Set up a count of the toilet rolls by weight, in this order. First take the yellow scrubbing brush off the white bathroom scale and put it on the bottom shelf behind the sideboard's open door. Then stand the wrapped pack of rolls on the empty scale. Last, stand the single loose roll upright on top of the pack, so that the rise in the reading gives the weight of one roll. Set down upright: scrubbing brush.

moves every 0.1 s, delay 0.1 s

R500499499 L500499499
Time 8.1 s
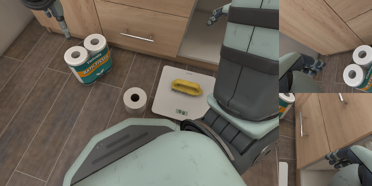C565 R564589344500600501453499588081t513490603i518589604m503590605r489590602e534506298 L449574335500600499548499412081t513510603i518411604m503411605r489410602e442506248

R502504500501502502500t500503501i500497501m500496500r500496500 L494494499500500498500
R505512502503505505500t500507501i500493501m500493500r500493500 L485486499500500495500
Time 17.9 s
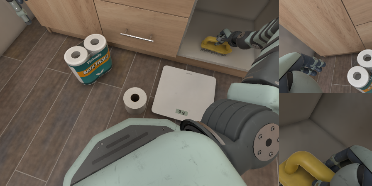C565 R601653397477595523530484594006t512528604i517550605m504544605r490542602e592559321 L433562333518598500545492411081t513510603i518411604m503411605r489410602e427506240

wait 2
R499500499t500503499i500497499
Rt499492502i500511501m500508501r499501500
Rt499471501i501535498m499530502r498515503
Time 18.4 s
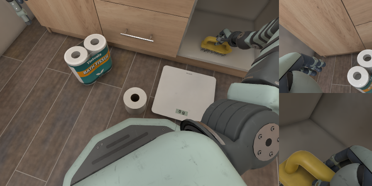C565 R601653396477595523530484594008t512528604i517551605m503545605r490542602e592559321 L433562333518598500545492411081t513510603i518411604m503411605r489410602e427506240

Rt501454494i501548492m499552495r497543500
Rt500452487i500548484m500553488r499560490
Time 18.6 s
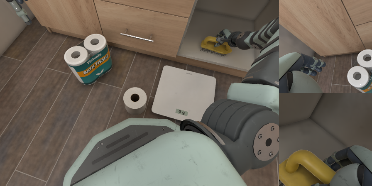C565 R601654396477595523530484594057t512505606i518579605m503570607r488557605e592559321 L433562333518598500545492411081t513510603i518411604m503411605r489410602e427506240

Rt500466486m501540484r501550486
Rt500481488i499514491r503529487
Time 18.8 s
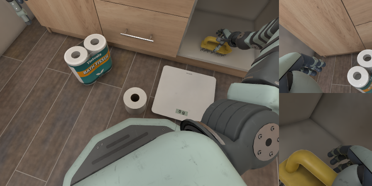C565 R601654396477595523530484594081t512477597i518605594m503601597r488597597e592559321 L433562333518598500545492411081t513510603i518411604m503411605r489410602e427506240

Ri500505496
Rm500503498r501506495
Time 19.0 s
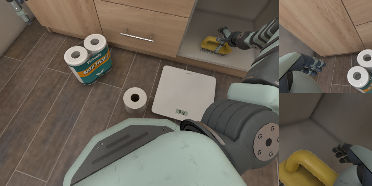C565 R601654396477595523530484594081t512470591i518609591m504609592r490607591e592559321 L433562333518598500545492411081t513510603i518411604m503411605r489410602e427506240

R501494499t500498498
R502482498
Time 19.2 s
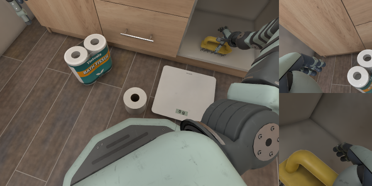C565 R601653396477595523530484594081t513469590i518609590m504610591r490610589e592558320 L433562333518598500545492411081t513510603i518411604m503411605r489410602e427506240

R501470493
R498464482
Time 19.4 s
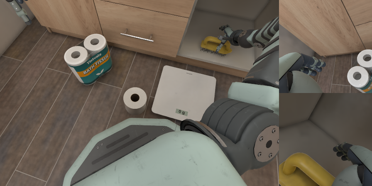C565 R601647395477595523530484594081t512469589i518610590m504610591r490611588e591553319 L433562333518598500545492411081t513510603i518411604m503411605r489410602e427506240

R495468468
R490478455
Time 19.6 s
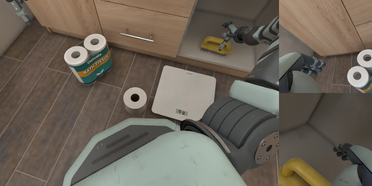C565 R601640389478595524530484594081t512469589i518610590m504610591r490611588e590544317 L433562333518598500545492411081t513510603i518411604m503411605r489410602e427506240

R483489449499499501500
R475493450498497501500
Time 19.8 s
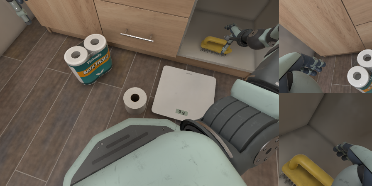C565 R597638378477595523529484594081t512469589i518610590m503610591r490611588e588537315 L433562333518598500545492411081t513510603i518411604m503411605r489410602e427506240

R466494457496494501500
R457495466494491501500
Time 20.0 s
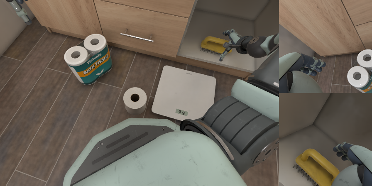C565 R591637369476595520526486596081t512469589i518610590m503610591r490611588e586533313 L433562333518598500545492411081t513510603i518411604m503411605r489410602e427506240

R451496475492488501500
R447497482490486500500e475484503
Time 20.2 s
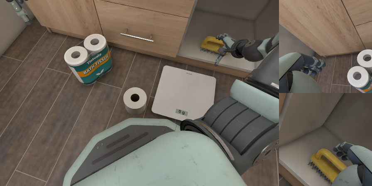C565 R581636363474596513518492598081t512469589i518610590m503610591r490611588e582529314 L433562333518598500545492411081t513510603i518411604m503411605r489410602e427506240

R445497487489486499500
R444497489490485499500
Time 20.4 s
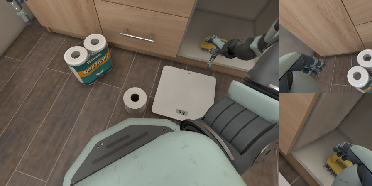C565 R569636360474597503508499600081t512469589i518610590m503610591r490611588e575526315 L433562333518598500545492411081t513510603i518411604m503411605r489410602e427506240

R444497490491485499500
R444497492491486498500
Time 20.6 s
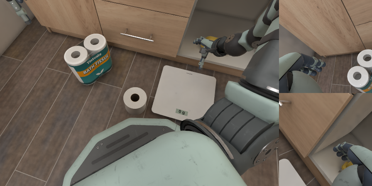C565 R557635358475597494497506600081t512469589i518610590m503610591r490611588e568523316 L433562333518598500545492411081t513510603i518411604m503411605r489410602e427506240

R443496494492486497500
R443496496494486497500
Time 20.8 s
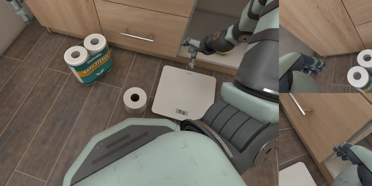C565 R545635356479597485487512598081t512469589i518610590m503610591r490611588e558521317 L433562333518598500545492411081t513510603i518411604m503411605r489410602e427506240

R443496499496487496500
R443495502498488496500
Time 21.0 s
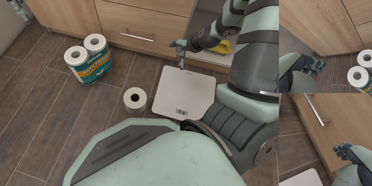C565 R533634355483597480478516596081t512469589i518610590m503610591r490611588e549520317 L433562333518598500545492411081t513510603i518411604m503411605r489410602e427506240

R442495504499488496500
R443495506500488496500
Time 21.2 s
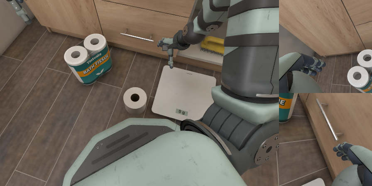C565 R521633356488597478470518594081t512469589i518610590m503610591r490611588e539519317 L433562333518598500545492411081t513510603i518411604m503411605r489410602e428506240

R443494508501488496500
R444494510502489497500
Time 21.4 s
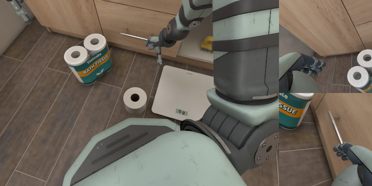C565 R509632357493597477462518591081t512469589i518610590m503610591r490611588e530519315 L433562333518598500545492411081t513510603i518411604m503411605r489410602e428506240

R444494512504490497500
R444494513505490497500
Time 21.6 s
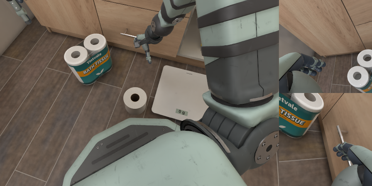C565 R497631360497598479456517588081t512469589i518610590m503610591r490611588e523521313 L433562333518598500545492411081t513510603i518411604m503411605r489410602e428506240

R445494514505490497500
R445494515505490498500
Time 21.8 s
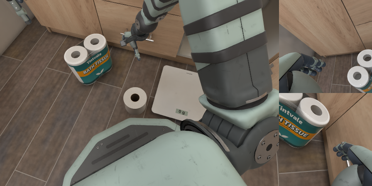C565 R486630363501598482450516585081t512469589i518610590m503610591r490611588e516523312 L433562333518598500545492411081t513510603i518411604m503411605r489410602e428506240

R445494515506490498500
R445494514506491498500
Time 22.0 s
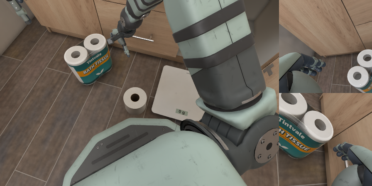C565 R474629366503599486444513582081t512469589i518610590m503610591r490611588e510526311 L433562333518598500545492411081t513510603i518411604m503411605r489410602e428506240

R445494514506491498500
R444494514506490498500e482523504
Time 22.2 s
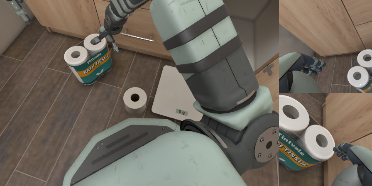C565 R462628369506599490439511578081t512469589i518610590m503610591r490611588e505530310 L433562333518598500545492411081t513510603i518411604m503411605r489410602e428506240

R446498513505491499500
R450505512505492499500e484534510
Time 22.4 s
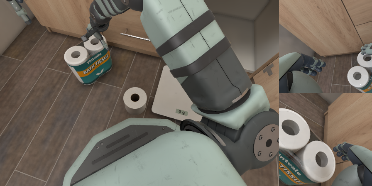C565 R451626373507600494435509576081t512469589i518610590m503610591r490611588e501535312 L433561334518598500544492410081t513510603i518411604m503411605r489410602e426505241

R458513509504493499500e485537509
R472518506
